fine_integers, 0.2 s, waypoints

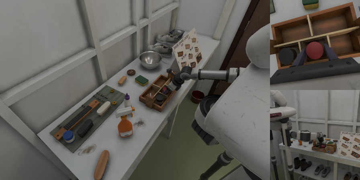R 610 -250 57, 45 8 -89, 18 -98 0, 60. Base. Camera 205 398 795, 53 -47 -70, -68 -73 -3
60966,-24958,5673,-30053,-2680,-7223,6033,0,0,0

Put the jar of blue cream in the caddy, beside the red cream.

60972,-24952,5682,-30020,-2812,-7216,5832,8,18,3
